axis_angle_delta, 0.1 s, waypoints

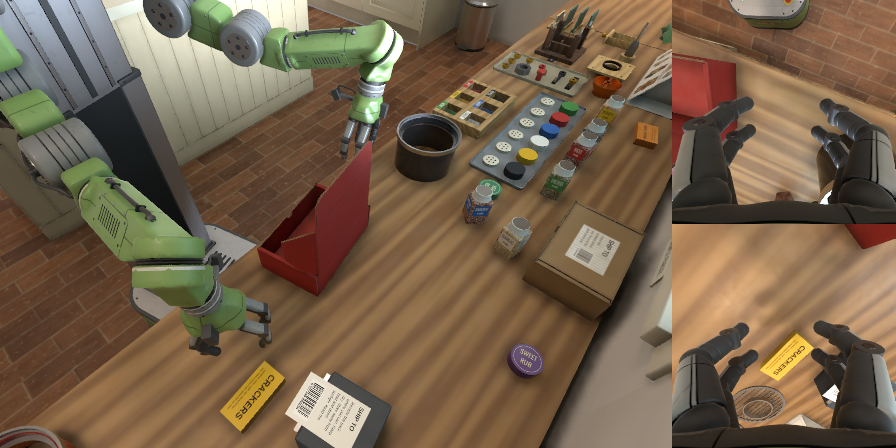R 538 -294 97, 9 10 -99, 82 56 13, 72, tips 18 -47 147, 18 41 147, -18 42 147, -18 -41 147. L 515 243 112, -8 -18 -98, -6 98 -17, 74, tips 18 48 147, 18 -42 147, -18 -43 147, -18 43 147. Base. Camera 813 -455 727, -29 57 -77, 89 46 0

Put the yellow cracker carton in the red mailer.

right position: 1.2 -1.2 -0.3; rotation: -0.06 -0.09 -0.99 9.6; gripper: 6.9; thumb: 0.0 0.3 0.0; index: 0.0 -0.1 0.0; middle: 0.0 -0.1 0.0; ring: 0.0 0.0 0.0
left position: 0.0 0.0 0.0; rotation: -0.39 0.85 0.35 0.4; gripper: 7.0; thumb: 0.0 -0.3 -0.1; index: 0.0 0.0 0.0; middle: 0.0 0.1 0.0; ring: 0.0 -0.1 0.0
base: 0.0 -0.1 0.0
